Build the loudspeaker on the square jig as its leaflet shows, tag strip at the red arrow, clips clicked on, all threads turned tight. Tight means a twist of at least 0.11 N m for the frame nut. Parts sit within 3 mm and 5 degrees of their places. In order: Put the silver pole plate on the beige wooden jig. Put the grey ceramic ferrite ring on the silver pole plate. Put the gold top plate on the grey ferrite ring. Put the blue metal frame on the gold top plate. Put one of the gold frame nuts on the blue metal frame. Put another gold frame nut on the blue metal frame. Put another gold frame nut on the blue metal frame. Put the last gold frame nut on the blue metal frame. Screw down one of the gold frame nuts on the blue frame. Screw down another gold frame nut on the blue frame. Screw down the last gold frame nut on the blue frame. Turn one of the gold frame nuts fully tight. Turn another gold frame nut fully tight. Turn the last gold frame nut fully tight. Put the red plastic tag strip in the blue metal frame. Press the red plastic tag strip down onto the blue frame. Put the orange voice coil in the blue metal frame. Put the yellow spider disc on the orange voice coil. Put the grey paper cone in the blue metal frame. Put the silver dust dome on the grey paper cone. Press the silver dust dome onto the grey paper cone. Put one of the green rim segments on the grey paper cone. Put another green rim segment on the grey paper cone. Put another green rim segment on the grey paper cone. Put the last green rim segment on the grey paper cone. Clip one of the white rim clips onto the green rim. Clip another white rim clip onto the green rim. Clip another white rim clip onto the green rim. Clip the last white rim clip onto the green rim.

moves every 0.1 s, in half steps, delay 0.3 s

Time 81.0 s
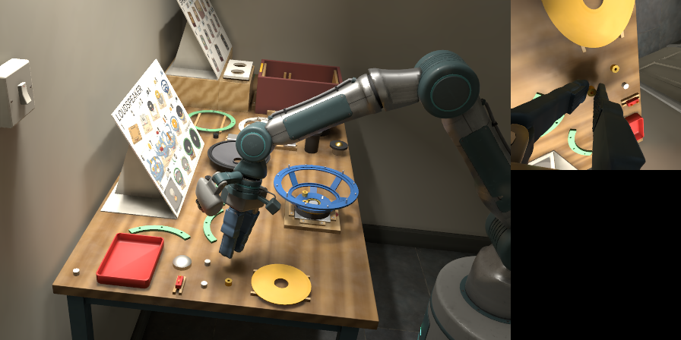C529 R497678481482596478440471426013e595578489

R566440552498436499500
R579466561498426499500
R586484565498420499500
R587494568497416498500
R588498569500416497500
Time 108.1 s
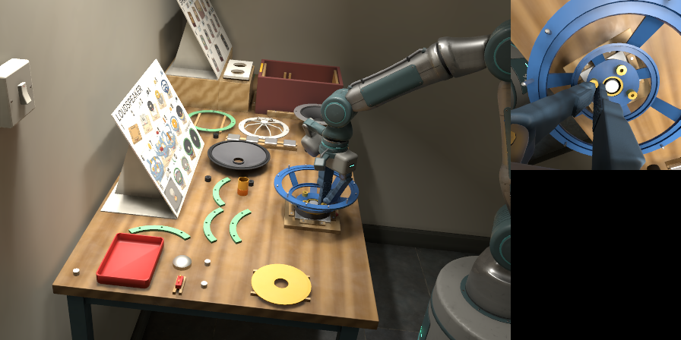C529 R556677535499600500435500576003e629562499

R496498502
R477498487
R465500470
R477500472
R499498484
R516496502
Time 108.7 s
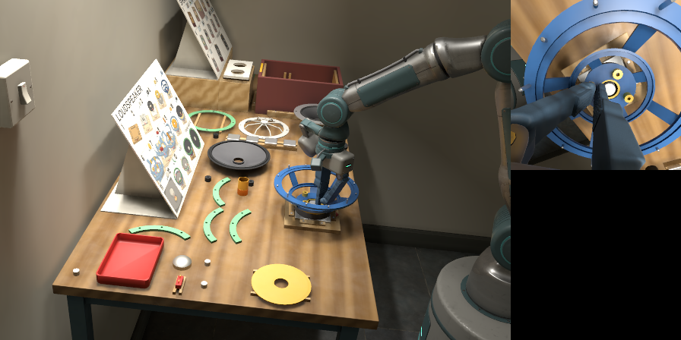C529 R553677533500600500435500576003e627563499

R526496512
R531498519
R531498519
R519498515
R502498507
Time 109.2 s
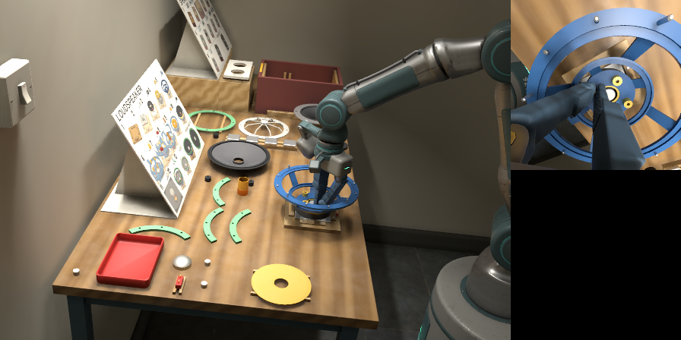C529 R553677532499600500435499576003e627563498

R479498488
R462498470
R477498472
R499498484
R518496504
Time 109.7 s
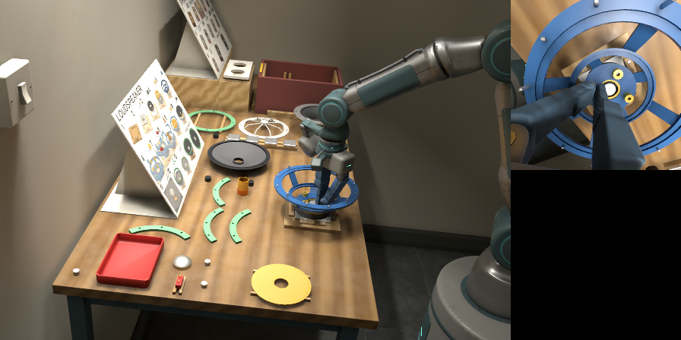C529 R553677533500600500435500576003e627563499

R526498512
R531498519
R529498518
R519498515
R502498507
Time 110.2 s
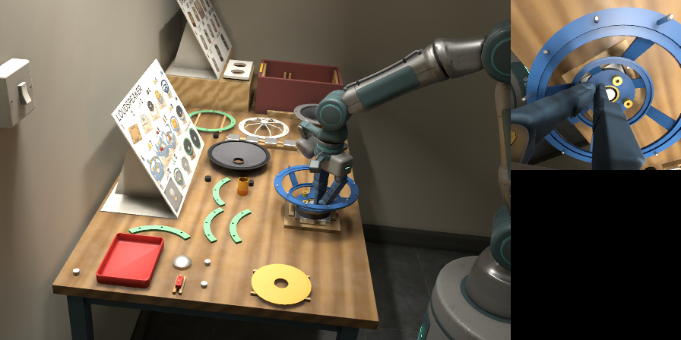C529 R553677532499600500435499576003e627563498

R479498488
R464498472
R477498472
R499498484
R519496502
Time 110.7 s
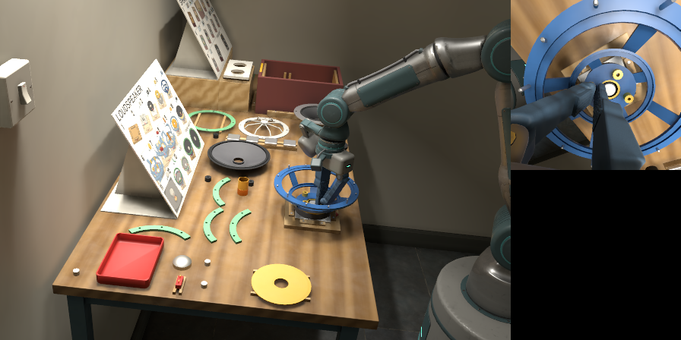C529 R553677533500600500435500576003e627563499

R525498514
R531498519
R529498518
R517498514
R502498507
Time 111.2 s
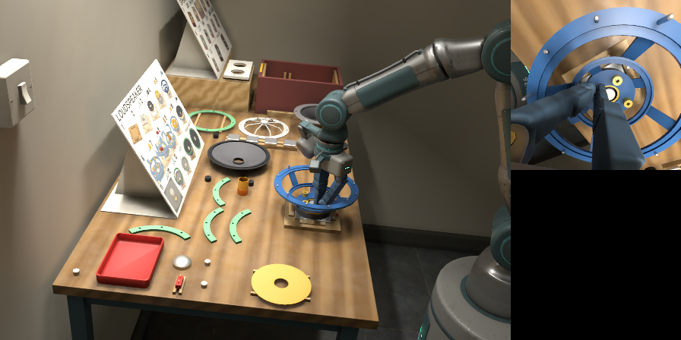C529 R553677532500600500435500576003e627563498

R479498488
R464498472
R477498472
R499498484
R519496502
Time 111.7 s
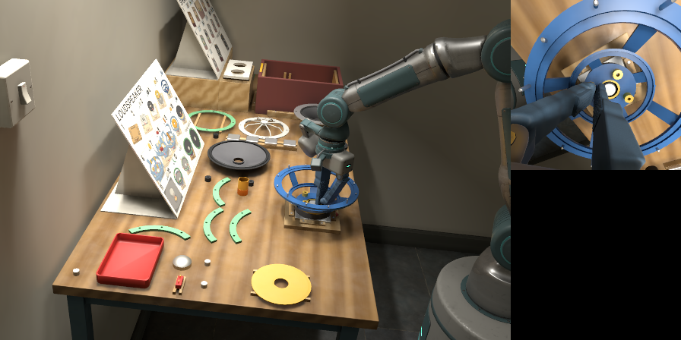C529 R553677533500600500435500576003e627563499

R525498514
R531498519
R529498518
R519498515
R502498507
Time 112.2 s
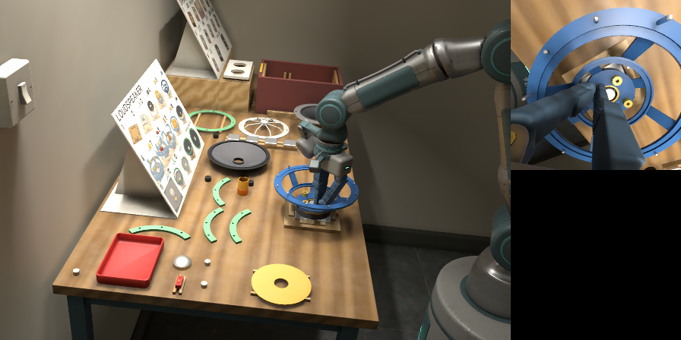C529 R553677532500600500435500576003e627563498

R479498488
R464500472
R477500472
R499498484
R516496502
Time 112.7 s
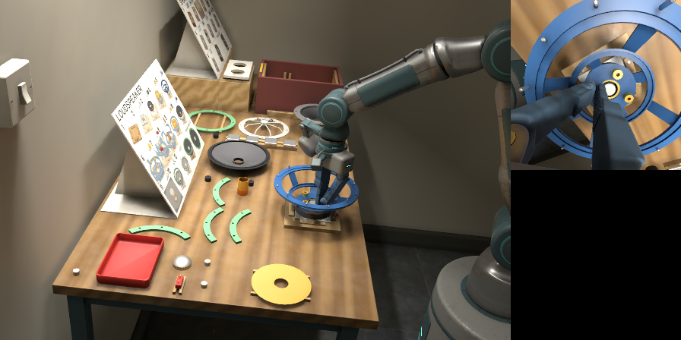C529 R553677533500600500435500576003e627563499

R526496512
R531498519
R531498519
R519498515
R502498507
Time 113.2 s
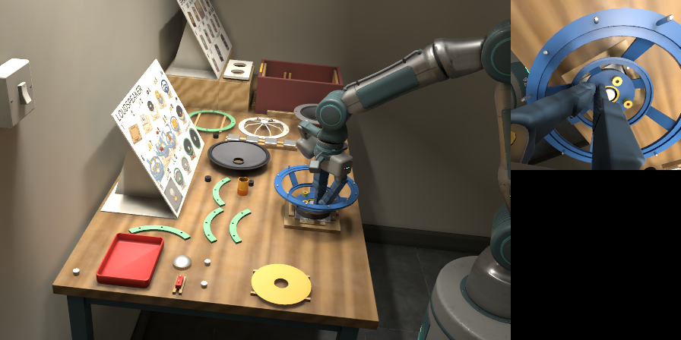C529 R553677532499600500435499576003e627563498

R479498488
R464498472
R477498472
R499498484
R516496502
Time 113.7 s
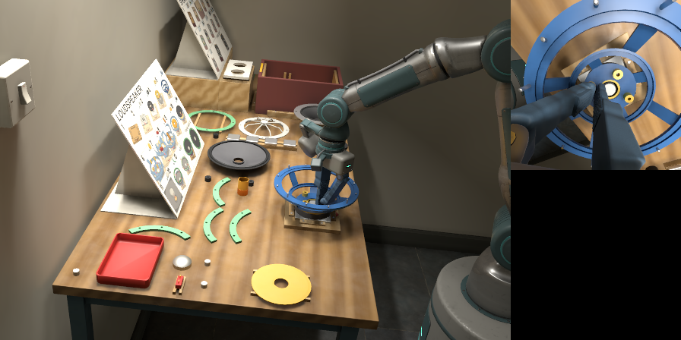C529 R553677533500600500435500576003e627563499

R526498512
R531498519
R531498519
R523498510
hold
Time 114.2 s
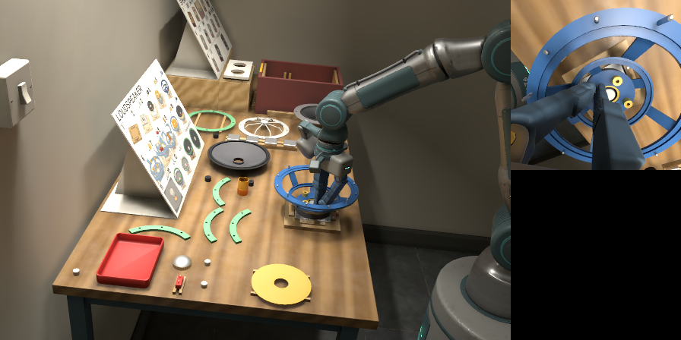C529 R553677532499600500435499576003e627563498

R507498498
hold
R504496498
R500488500
R495478504500494500500
R494476505500470500500
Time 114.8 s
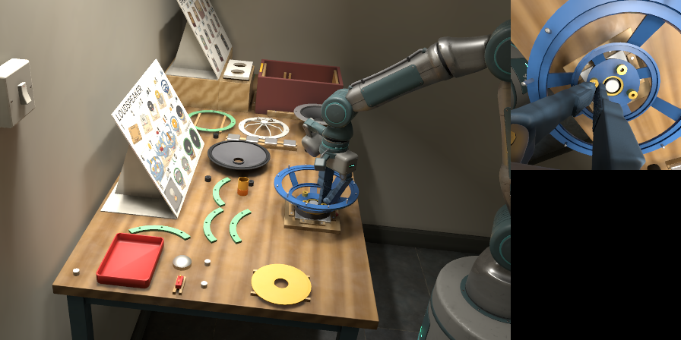C529 R556677535499600500436500576003e629562498

R496482505500442500500
R501490506500424500500
R502494507500416500500
R502496507499412502500
R502498507499412502500
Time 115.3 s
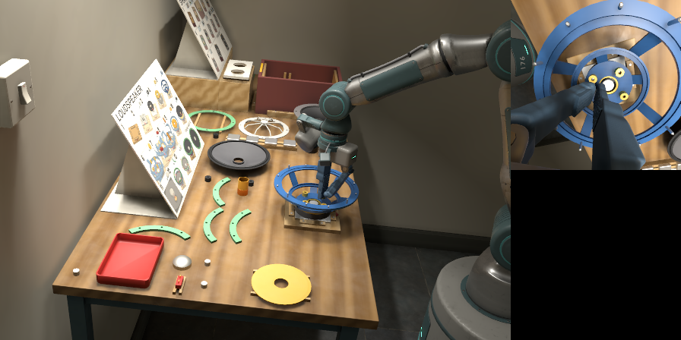C529 R555673536500600500416500554003e629562498

R504498508500412500500
R502498507500412500500
R502498507500416500500
R504498505500424500500
R503498502500452500500
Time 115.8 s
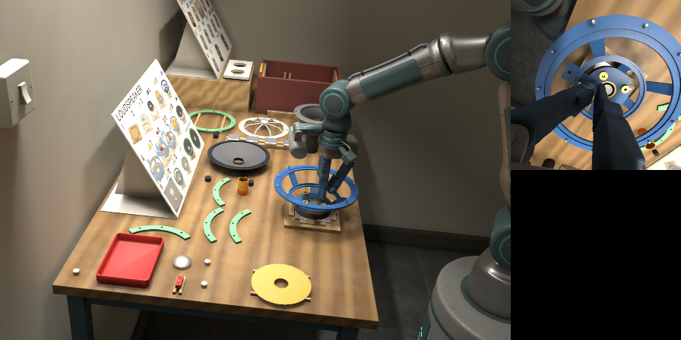C529 R555673538500600500403500475003e629562499

hold
hold
hold
R504514498497500500500
R505528496
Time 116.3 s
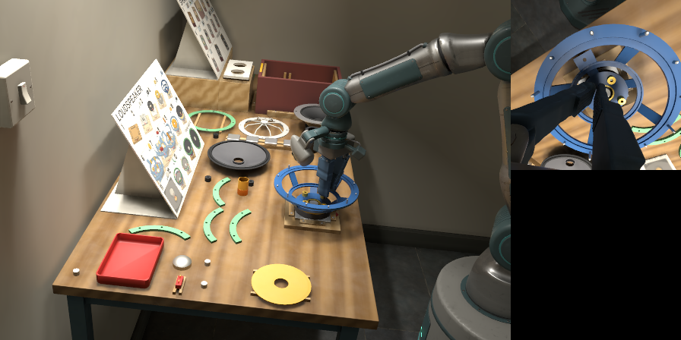C529 R555673539500600501424500435003e629562499

R507522501
R508506506
R499498514
R487498523
R483498528
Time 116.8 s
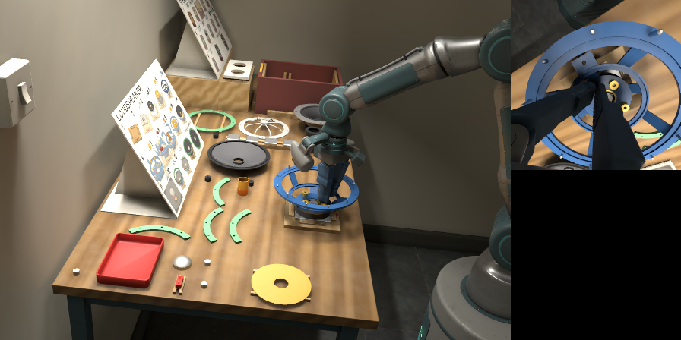C529 R556677539500600499424500435003e627563500

R482498526
R487498513
R494498498
R512498474
R531496461
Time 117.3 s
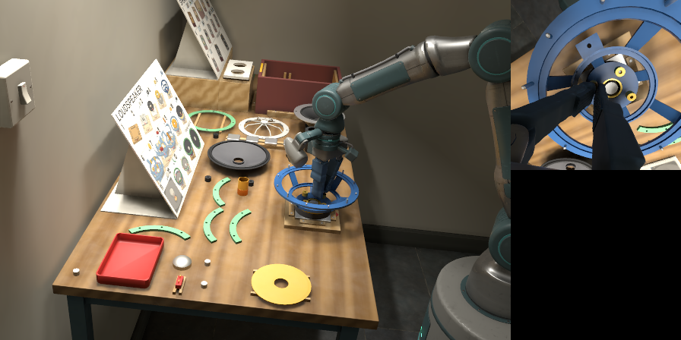C529 R552677544500600499424499435003e624565504

R531496473
R515498497
R496500515
R487498523
R482498526500502500500
